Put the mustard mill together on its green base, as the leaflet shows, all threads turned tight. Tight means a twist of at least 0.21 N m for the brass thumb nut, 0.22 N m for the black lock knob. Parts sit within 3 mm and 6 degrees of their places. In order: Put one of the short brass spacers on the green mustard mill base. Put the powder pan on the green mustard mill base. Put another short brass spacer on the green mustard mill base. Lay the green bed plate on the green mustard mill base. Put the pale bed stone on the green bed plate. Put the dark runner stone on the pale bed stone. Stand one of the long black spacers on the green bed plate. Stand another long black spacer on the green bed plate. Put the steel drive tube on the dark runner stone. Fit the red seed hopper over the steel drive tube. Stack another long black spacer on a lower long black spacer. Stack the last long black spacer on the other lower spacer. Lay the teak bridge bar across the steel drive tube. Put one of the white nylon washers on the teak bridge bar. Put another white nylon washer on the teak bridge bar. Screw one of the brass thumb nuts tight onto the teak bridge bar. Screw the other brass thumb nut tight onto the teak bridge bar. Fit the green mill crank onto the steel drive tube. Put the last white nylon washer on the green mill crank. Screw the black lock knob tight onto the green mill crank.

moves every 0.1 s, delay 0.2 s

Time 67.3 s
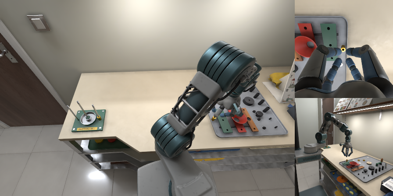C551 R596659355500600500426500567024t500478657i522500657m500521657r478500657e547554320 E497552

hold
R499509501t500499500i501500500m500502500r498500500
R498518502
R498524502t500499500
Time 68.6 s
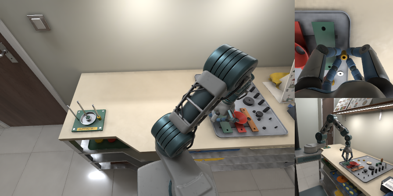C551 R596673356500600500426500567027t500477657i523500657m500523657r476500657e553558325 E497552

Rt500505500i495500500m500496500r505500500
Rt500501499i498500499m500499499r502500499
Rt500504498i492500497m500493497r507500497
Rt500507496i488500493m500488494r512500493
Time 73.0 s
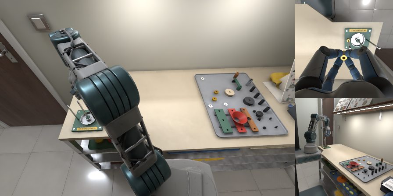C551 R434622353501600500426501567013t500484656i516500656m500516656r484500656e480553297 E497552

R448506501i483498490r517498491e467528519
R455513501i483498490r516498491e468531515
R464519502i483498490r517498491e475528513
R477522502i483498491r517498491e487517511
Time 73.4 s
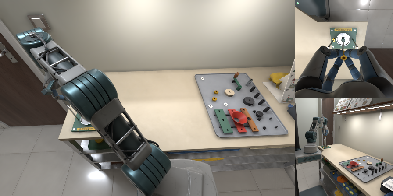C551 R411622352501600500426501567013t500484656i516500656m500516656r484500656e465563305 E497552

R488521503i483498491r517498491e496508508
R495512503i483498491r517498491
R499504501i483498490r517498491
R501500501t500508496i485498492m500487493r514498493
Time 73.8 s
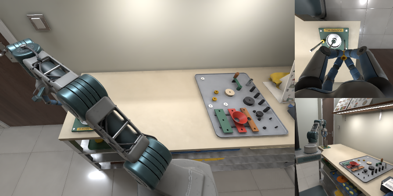C551 R400631352501600500426501567013t500484656i516500656m500516656r484500656e458571310 E497552

Rt500506497i488498494m500490495r511498494
Ri488498494r511498494
Ri488498494r511498494
R500500501i488498494r511498494
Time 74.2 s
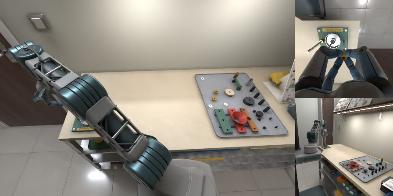C551 R400633353500600500426500567013t500484656i516500656m500516656r484500656e458571310 E497552

R500502501i488498494r511498494
R501504501i488498494r511498494
R501505500i488498494r511498494
R500505500i488498494r511498494
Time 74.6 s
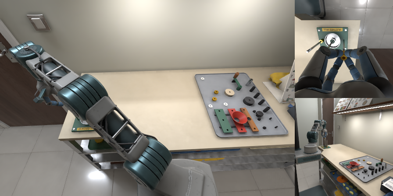C551 R400633353500600500426500567013t500484656i516500657m500516656r484500656e458572310 E497552

R500507500i488498494r511498494
R500506500i488498494r511498495
Ri488498494r511498495
Ri488498494r511498495
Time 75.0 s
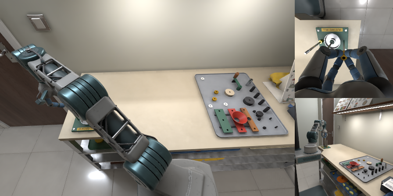C551 R400636353500600500426500567013t500484656i516500657m500516656r484500656e458572310 E497552

Ri488498494r512498494
Ri488498494r512498494
R501505500i488498494r512498494
R501514500i488498494r512498494
R500523500i488498494r512498494
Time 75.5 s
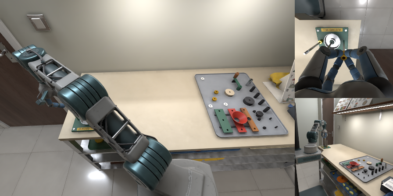C551 R400636353500600500426500567013t500484656i516500657m500516656r484500656e458572310 E497552

R500530500i488498494r511498494
R500533501i488498494r511497494
R501533500t500508497i486497493m500488494r513497493
R501531500t500509496i484497491m500486492r515497492
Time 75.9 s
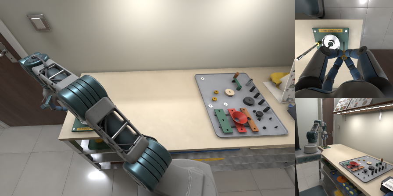C551 R400645353500600500426500567013t500484656i516500657m500516656r484500656e458572310 E497552

R500529501t500510495i482497490m500484491r517497491
R500524501i482497490r517497491
R501517500i482497490r517497491
R501510500t500505498i491498496m500492496r508498496
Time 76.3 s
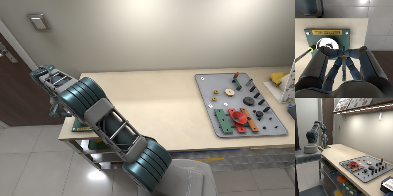C551 R400659353500600500426500567013t500484656i516500656m500516656r484500656e456576311 E497552

Rt500499500i501500500m500499500r499500500
Rt500498500i502500500m500502500r498500500
Rt500497500i503500500m500503500r497500500
hold
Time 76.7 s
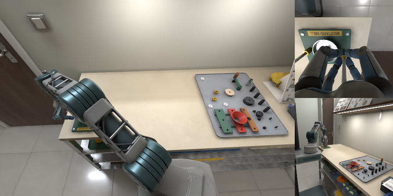C551 R400664353500600500426500567014t500483657i517500657m500516656r484500657e455577312 E497552

hold
Rt500498500i502500500m500502500r498500500
Ri502500500m500502500r497500500
Rt500498501m500503501r497500501
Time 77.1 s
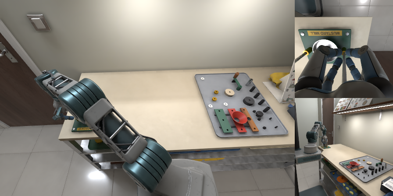C551 R400664353500600500426500567020t500480657i520500657m500519656r481500657e455577312 E497552

Ri502500500
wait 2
R500488500
R500475500
R500461500e504491495
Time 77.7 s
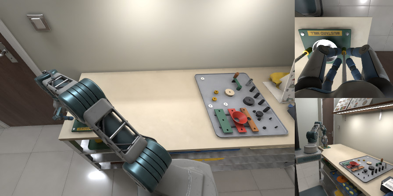C551 R400664353500600500426500567025t500478658i522500657m500522657r478500657e455577312 E497552

R500452501t500494500i506500501m500506501r494500500e505491495
R500447500t500482500i518500501m500518501r482500500e505492498
R502446500t500474500i528500500m500529500r471500500e505493499
R508453500499502500500t500476500i525500500m500526500r475500500
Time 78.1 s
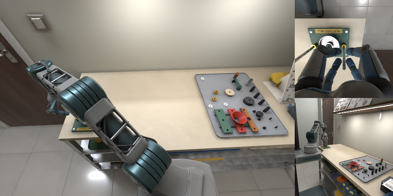C551 R400649353500600500426500567028t500476658i524500657m500523657r476500658e457573310 E497552

R516461499499505500500m500516499
R531471500500508499500
R544480500500509499500
R552489499500509500500
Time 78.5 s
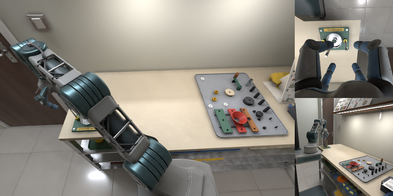C551 R403629353499600500428499569085t500448658i551500658m500552658r449500658e461568310 E497552

R556496500499510500500
R557501500499511499500
R557503500500511499500
R557505500500511499500e526487480
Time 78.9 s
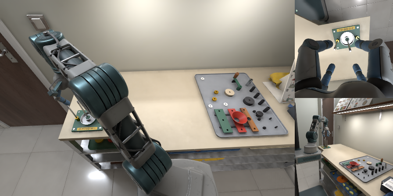C551 R424623353499600500439499579088t500447658i554500658m500554657r447500658e476555302 E497552

R557505500499512499500
R557505500499513499500
R557505500500513499500
R557506500500512499500
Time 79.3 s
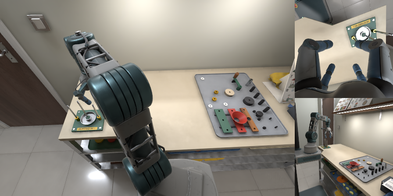C551 R449625353499600500453499588088t500447658i554500658m500554657r447500658e489549294 E497552

R557506500499513499500
R556507501499513499500
R556508501500513499500
R556508500500514499500
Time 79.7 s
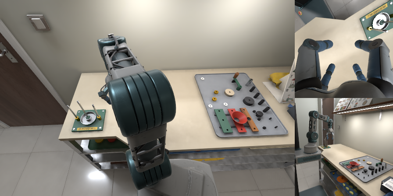C551 R473628353499600500471499596088t500447658i554500658m500554657r447500658e498546287 E497552

R556509500499514499500
R556510500499513499500
R556511500500513499500
R555512500500513499500
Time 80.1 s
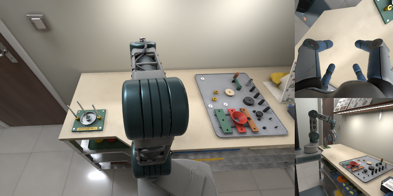C551 R497631353499600500490500600088t500447658i554500658m500554657r447500658e503546284 E497552

R555512500500514499500
R555513500500514499500
R555514500500513499500
R554515500500513499500
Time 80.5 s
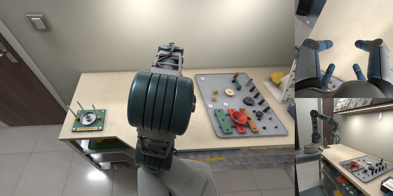C551 R521637353499600500510500599088t500447658i554500658m500554657r447500658e506546288 E497552

R554515500500513499500
R554516500500513500500
R554516500500512500500
R554516500500512499500e528504527
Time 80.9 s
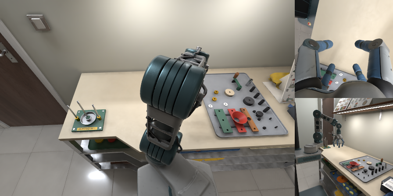C551 R545643353500600500530500596088t500447658i554500658m500554657r447500658e513546297 E497552

R554516500500512499500e531506526
R553516499500511499500
R555517500500511499500
R555517500500511499500
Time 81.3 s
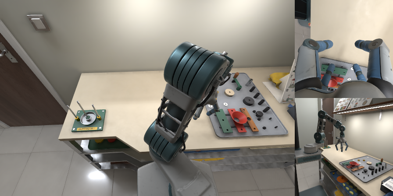C551 R568650354499600500546501589088t500447658i554500658m500554657r447500658e526547309 E497552

R553516500501510499500
R551515500501509499500
R548515500500508499500
R536516500500506499500
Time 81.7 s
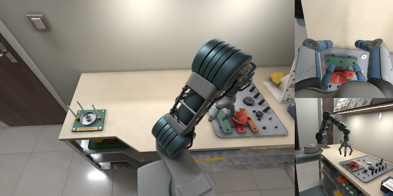C551 R592657353499600500560501580088t500447658i554500658m500554657r447500658e544551318 E497552

R523516500501504500500
R510509500
R503503500500500499500
hold
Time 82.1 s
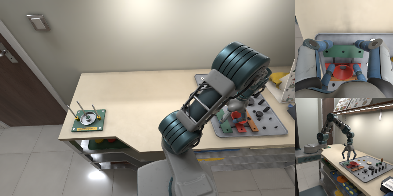C551 R608664353499600500567501574088t500447658i554500658m500554657r447500658e559556323 E497552

hold
R500509500
R500518500
R499520500
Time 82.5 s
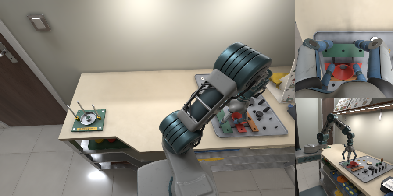C551 R609665353500600500567500574088t500447658i554500658m500554657r447500658e559557324 E497552

R499515501
R498508503
R496503505
R495501507
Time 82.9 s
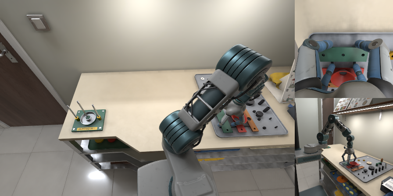C551 R608672354500600500567500574088t500447658i554500658m500554657r447500658e562559326 E497552

R494501507
R496502505
R499503502
R501503500
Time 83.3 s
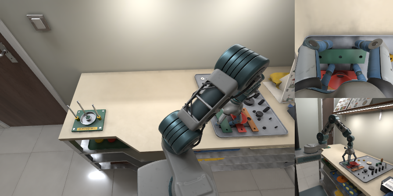C551 R606673356500600500567500574088t500447658i554500658m500554657r446500658e562560327 E497552

R501503500
R500502500
hold
hold
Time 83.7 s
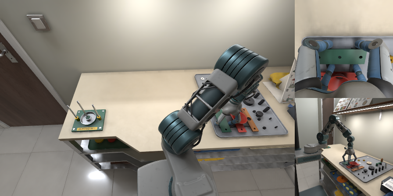C551 R606675357500600500567500574088t500447658i554500658m500554657r446500658e562560328 E497552

Rt500512500i488500500m500488500r512500500
hold
Rt500507500i489500500m500489500r499500500
Rt500502498i496500498m500494498r505500498
Rt500508497i487500496m500485496r516500496
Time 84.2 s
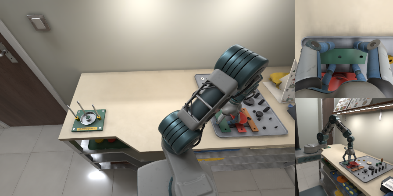C551 R606675357500600500567500574076t500454658i547500658m500549658r452500658e562560328 E497552

Rt500514496i479500493m500476493r526500493
hold
hold
R498489499
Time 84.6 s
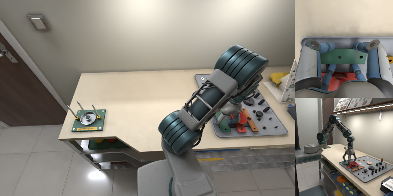C551 R606675357500600500567500574074t500455657i545500657m500547657r452500657e562560327 E497552

R495477499500499500500m499477494
R486468500500495500500
R474466500500493500500
R462469500500491500500
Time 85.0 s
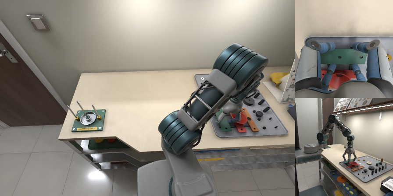C551 R605670357500600500567500575073t500455657i545500657m500547657r453500657e559558326 E497552

R454474499500490500500
R450479499499489501500
R449483500499489501500
R448484500499488501500m499478494
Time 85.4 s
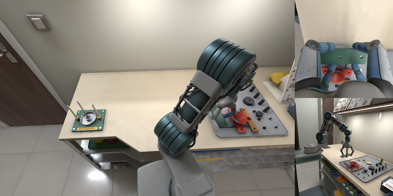C551 R590657356501600501557499582073t500455657i545500657m500547657r453500657e543551319 E497552

R447484500500488500500
R447484499500488500500m499478494
R448484499500487501500m499478494
R448485499499487501500m498478494
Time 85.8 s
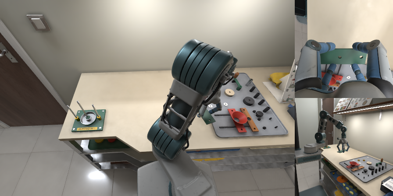C551 R568650356501600500541499591073t500455657i545500657m500547657r453500657e526547310 E497552

R448485500499487501500m498478494
R447485500500486501500t500512497m498478494
R448486500500486500500m498478494e478500478
R448487499500486500500m498478494
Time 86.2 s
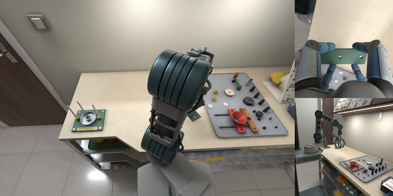C551 R545643356500600500523500597073t500455657i545500657m500547657r453500657e514546299 E497552

R446488499500486501500m498478494
R447488500500486501500m498478494
R447489500499486500500m498478494r523501494
R446490500500486500500m498478494r523501494
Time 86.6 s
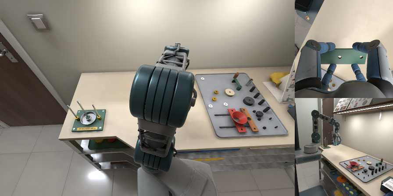C551 R522638355500600501502499600073t500455657i545500657m500547657r453500657e506546290 E497552

R447491499500486501500m498478494r523501494
R447491499500486501500m498478494r523501494
R446492499500486501500m498478494r523501494
R446493500500486501500m498478494r523501494
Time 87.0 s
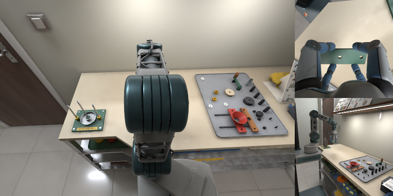C551 R499633355501600500481500598073t500455657i545500657m500547657r453500657e503546286 E497552

R447494500500487501500m497478494r523501494
R446495500500487501500i480501495m497478494r523501494
R446496499500487501500i480501495m497478494r523501494e480504511
R446496499500487501500i480501494m497478493r523501493
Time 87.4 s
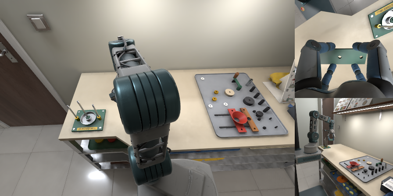C551 R475630354500600500462500592073t500455657i545500657m500547657r453500657e498546289 E497552

R446496499500488500500i480501494m497478493r523501493
R446496500500488500500i480501494m497478493r523501493
R446496500501488501500i480501494m497478494r523501494
R446496500501489501500i480501494m497478494r523501494
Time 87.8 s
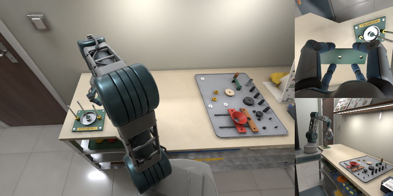C551 R452629354501600500445501583073t500455657i545500657m500547657r453500657e489549295 E497552

R447496500500490501500i480501494m497478494r523501494
R451497500500491501500i480501494m497478494r523501494
R456498500500492501500i480501494m497478494r523501494
R467502500500495501500i480501494m497478494r523501494
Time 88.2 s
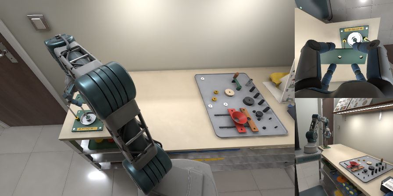C551 R428627353501600500432501573073t500455657i545500657m500547657r453500657e477555302 E497552

R480507501500497501500i480501494m497478494r523501494
R491506501i480501494m497478494r523501494
R498501501i480501494m497478494r523501494
Ri480501494m497478494r523501493
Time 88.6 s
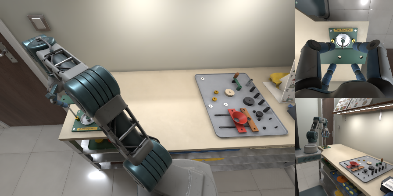C551 R414628353501600499426501567073t500455657i545500657m500547657r453500657e468561307 E497552

Ri480501494m496478494r523501493
Ri480501495m496478494r523501494
Ri480501495m496478494r523501494
R500500500i480501494m496478494r523501493
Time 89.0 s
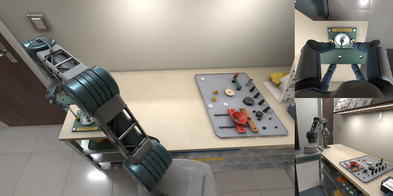C551 R413629353500600500425500567073t500455657i545500657m500547657r453500657e468562307 E497552

R500501499501500500500i480501494m496478494r523501493
R499503499i480501494m496478494r523501493
R499504499i480501494m496478493r523501493
R500506500i480501494m496478493r523501493
R501507500i480501495m496478494r523501494
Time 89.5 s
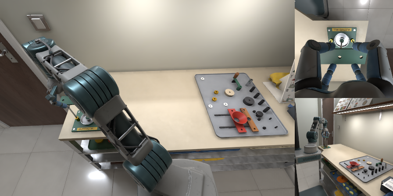C551 R412629353500600501425500567073t500455657i545500657m500547657r453500657e468562306 E497552

R501505500i480501495m496478494r523501494
Ri480501494m496478494r523501493
Ri480501494m496478494r523501493
Ri480501494m496478494r523501493
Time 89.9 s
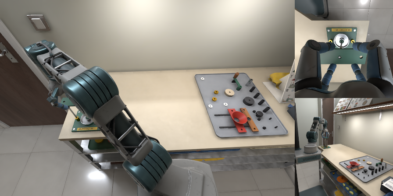C551 R412632353500600501425500567073t500455657i545500657m500547657r453500657e467562306 E497552

Ri480501495m496478494r523501494
R500502500i480501494m496478493r523501493
R500508500i480501494m496478493r523501493
R500512500i480501494m496478493r523501493
R500512500i481501495m496478494r523501494
R501510500i481501495m496478494r523501494
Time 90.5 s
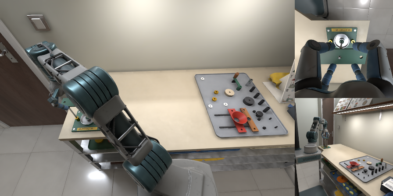C551 R412634353500600500425500567073t500455657i545500657m500547657r453500657e467562306 E497552

R501508500i481501495m496478494r523501494e498502497
R500506500i481501494m496478493r523501493e498503497
R499506499i481501494m496478493r523501493
R500505500i481501495m496478494r523501493
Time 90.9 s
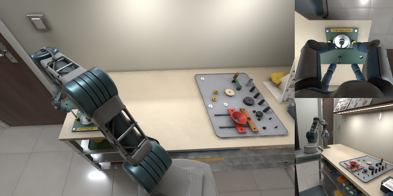C551 R413639353500600500426500567073t500455657i545500657m500547657r453500657e466563306 E497552

Ri481501495m496478494r523501493
Ri481501495m496478494r523501493
Ri481501495m496478494r523501493
Ri481501495m496478494r523501493
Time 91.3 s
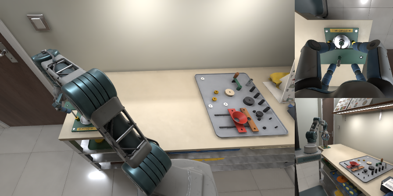C551 R412640353500600500426500567073t500455657i545500657m500547657r453500657e466563306 E497552

R501505499i481501495m496478494r523501493
R501516499i481501495m496478494r523501493
R500525500i481501495m496478494r523501493
R500529500i481501495m496478494r523501493
R500528500i481501495m496478494r522501494
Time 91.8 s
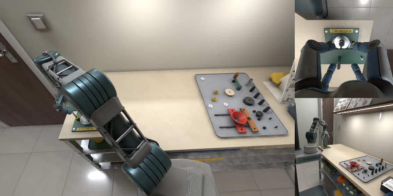C551 R412644353500600501426500567073t500455657i545500657m500547657r453500657e466564306 E497552

R500519500i481501495m496478494r522501494
R500510500t500506499i490501498m498489498r511501498
R500504500t500499500i499500500m500501500r500500499
Rt500498500i502500500m500502500r498500500
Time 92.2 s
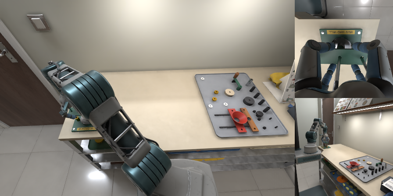C551 R412655353500600500426500567072t500455657i546500657m500546656r453500657e464566308 E497552

Rt500496500i504500500m500504500r497500500
Rt500491500i509500500m500508500r493500500
Rt500491500i509500500m500509500r492500500
R501500500t500495500i506500500m500505500r495500500
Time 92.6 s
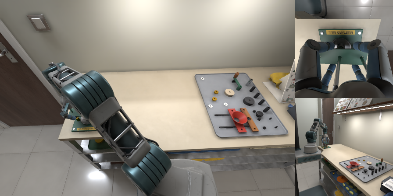C551 R412656353500600500426500567079t500452657i548500657m500549657r450500657e463566308 E497552

Ri502500500m500501500r499500500
hold
hold
R500488500
R500475500
